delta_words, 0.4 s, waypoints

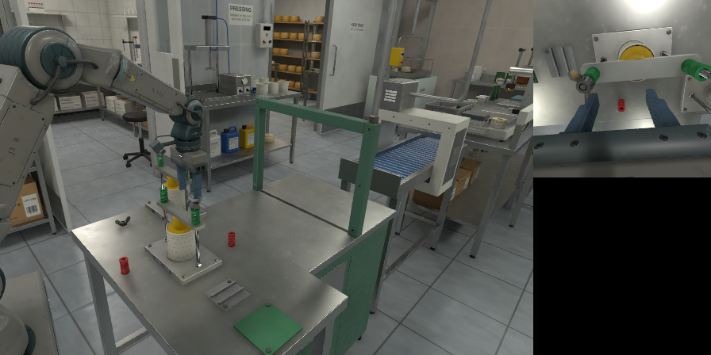R -199 421 870, 0 100 0, -71 0 70, 63. Base. Camera 663, 2 40 92, 100 -4 0

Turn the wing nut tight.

R right 13 near 41 tipaway 0 open 1 B500500500
